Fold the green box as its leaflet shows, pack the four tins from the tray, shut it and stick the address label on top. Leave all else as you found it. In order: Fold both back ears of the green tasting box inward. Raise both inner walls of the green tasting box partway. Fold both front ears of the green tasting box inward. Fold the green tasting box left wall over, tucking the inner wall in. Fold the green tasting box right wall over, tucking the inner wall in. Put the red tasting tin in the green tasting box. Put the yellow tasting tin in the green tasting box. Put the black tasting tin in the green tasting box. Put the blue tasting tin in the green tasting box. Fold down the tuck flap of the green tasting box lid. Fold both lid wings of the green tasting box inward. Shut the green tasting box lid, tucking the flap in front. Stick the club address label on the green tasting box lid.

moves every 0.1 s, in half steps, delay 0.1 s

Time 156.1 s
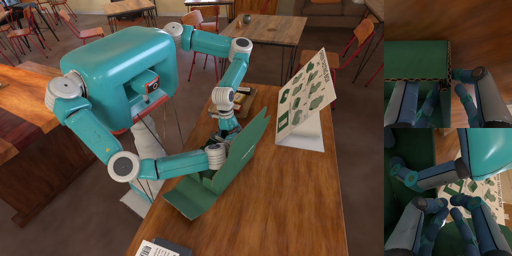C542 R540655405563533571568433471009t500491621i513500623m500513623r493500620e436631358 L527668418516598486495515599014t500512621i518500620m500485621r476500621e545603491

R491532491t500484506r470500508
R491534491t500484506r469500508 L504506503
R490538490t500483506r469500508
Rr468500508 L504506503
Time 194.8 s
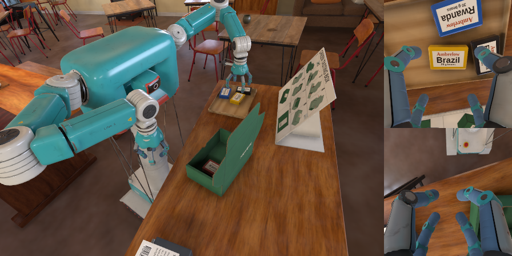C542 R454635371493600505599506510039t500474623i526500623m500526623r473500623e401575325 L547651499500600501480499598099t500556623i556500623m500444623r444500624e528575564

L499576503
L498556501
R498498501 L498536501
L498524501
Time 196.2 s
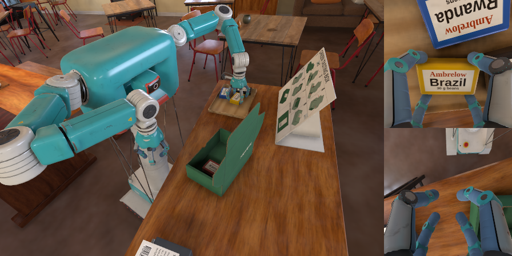C542 R455635371493600505599506510039t500474623i526500623m500526623r473500623e401575325 L547670499500600501480499598079t500545624i546500623m500453623r452500624e531586562

Lt500501500i489500499m500511499r510500499
Lt500493499i480500497m500518497r518500497
Lt500488499i478500496m500519497r518500497
L500490500r515501498
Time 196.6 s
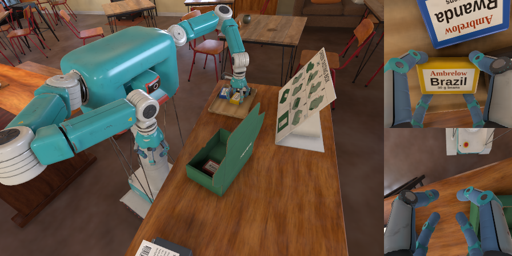C542 R455635371493600505599506510039t500474623i526500623m500526623r473500623e401575325 L547670499500600501480499598078t500547623i545500623m500456623r457500623e531586562

L500476500t500489499i479501496r515501498
L500448500500498500500i479501496m501518497r515501498
L500420500500494500500i479501496m501518497r515501498
L498410492500486500500i479502496m501518497r515502498
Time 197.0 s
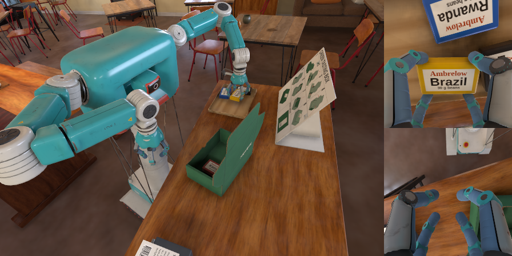C542 R455635371493600505599506510039t500474623i526500623m500526623r473500623e401575325 L547663499500600501479499598077t500546623i545500623m500456623r457500623e530583563

L492422477500474500500i479502496m501518497r515502498
L486448453500466500500i479502496m501518497r515502498
L478476427500464500500i479502496m502518497r515503498e543534453
L477492412500464500500i479503496m502518497r515503498e554548432
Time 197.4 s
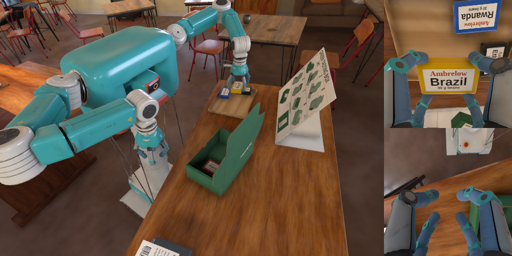C542 R454635371493600505599506510039t500474623i526500623m500526623r473500623e401575325 L545649492500600501459499591077t500546623i545500623m500456623r457500623e531578562

L475496409500462500500i479503496m502518497r515503498
L473496410500462500500i479503496m502518497r515503498
L471496411500464500500i479503496m502518497r515504498
L471496411500464500500i479504496m502518497r515504498
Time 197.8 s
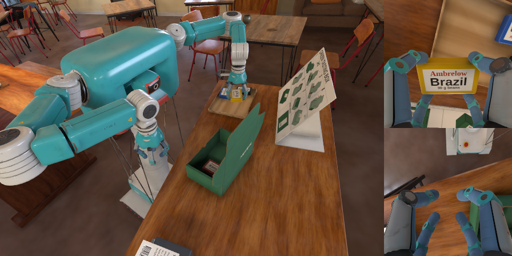C542 R455635371493600505599506510039t500474623i526500623m500526623r473500623e401575325 L540648472500600501436499577077t500546623i545500623m500456623r457500623e542589546

L472496408500462500500i479504496m502518497r515504498
L473496410499462498500i479504496m503518497r515504498
L474496412499464498500i479504496m503518497r515504498
L471494411498464501500i479504496m503518497r515504498
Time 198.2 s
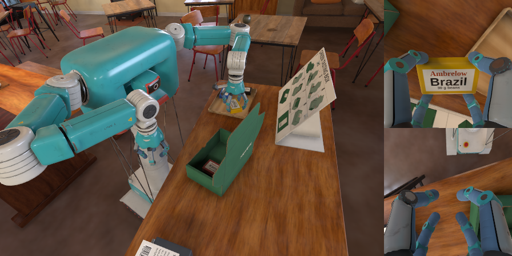C542 R455635371493600505599506510039t500474623i526500623m500526623r473500623e401575325 L534648452500600501417499556077t500546623i545500623m500456623r457500623e548597524

L471494411498464501500i479504496m503517497r515505498
L473496410499464498500i478505496m503517497r514505498
L473496410499464498500i478505496m503517497r514505498
L473494410500464500500t500489498i478505496m503517497r514505498e482500409
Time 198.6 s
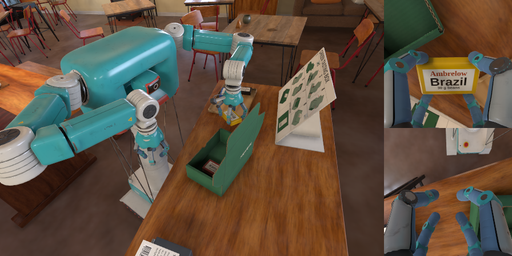C542 R455635371493600505599506510039t500474623i526500623m500526623r473500623e401575325 L528648431500600501405500531077t500546623i545500623m500456623r457500623e548600503

L472494413500464500500i478505496m503517498r514505498e477496412
L471494411499462498500i478505496m503517498r514505498
L474496412499464498500t500489499i478505496m503517498r514505498
L476508424499470498500i478505496m503517497r514505498
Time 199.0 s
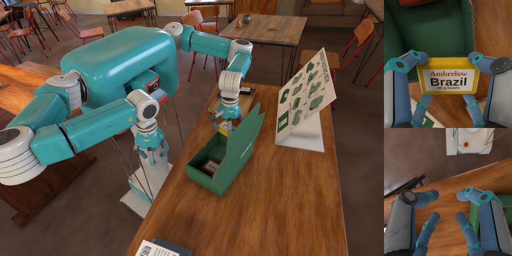C542 R455635371493600505599506510039t500474623i526500623m500526623r473500623e401575325 L523647411500600501400500503077t500546623i545500623m500456623r456500623e543600482

L482532446499478498500t500488499i478505496m504516497r514505498
L489560467498486501500i478505496m504516497r514506498
L496584489498494501500i478505495m504516497r514506498
L498582501i478506495m504516497r514506498
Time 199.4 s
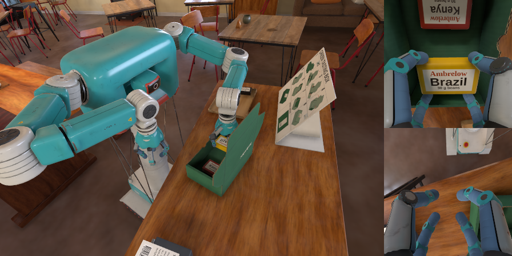C542 R455635371493600505599506510039t500474623i526500623m500526623r473500623e401575325 L520657400500600501401500488077t500546623i545500623m500456623r456500623e536604470

L497564504i478506495m504516497r513506498
L499540503i479506496m504516498r513506498
L498524501i479506496m504516498r513506498
L498510501i479506496m504515498r514506498
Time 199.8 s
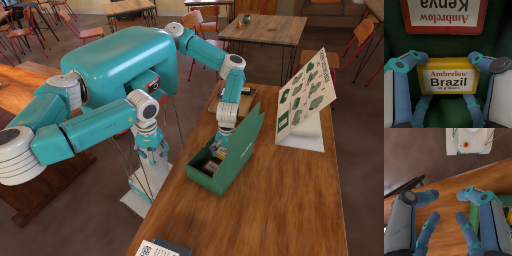C542 R455635371493600505599506510039t500474623i526500623m500526623r473500623e401575325 L520670400500600501401500488077t500546623i544500623m500456623r456500623e534612471

Li478506495m504515497r514506498
L499502503i478506495m504515497r514506498
Li479506496m504515498r514506498
Lt500488498i479506496m504515498r513507498
Lt500494499i489503499m502508499r507503499
L498500501t500501500i499500500m500501500r501500500
L498498501502500499500t500502500i501500500m500499500r499500500
L498496501t500502500i502500500m500497500r497500500
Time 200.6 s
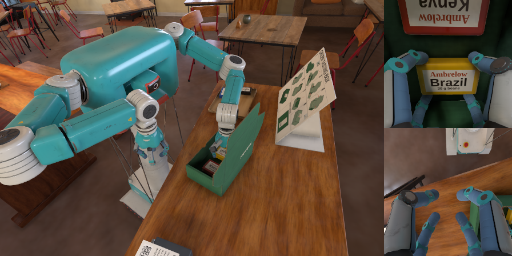C542 R455635371493600505599506510039t500474623i526500623m500526623r473500623e401575325 L520671400500600500401500488078t500546623i545500623m500455623r455500623e533613471

L498472501t500503500i503500500m500496500r496500500e506480499
L500430500t500507500i508500500m500492500r491500500e513460499
L496400502t500508500i510500500m500491500r490500500e515450498
L490396508t500505500i507500500m500494500r493500500e513452499
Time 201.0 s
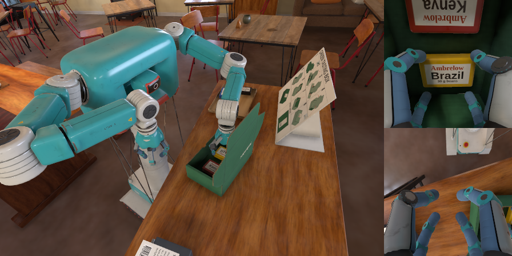C542 R455635371493600505599506510039t500474623i526500623m500526623r473500623e401575325 L520664400500600501401500488088t500551623i550500623m500450623r450500623e535608470

L498420529500506500500i503500500r497500500e521462518
L514460563500516500500
L528490587501524502500
L533500596501528502500
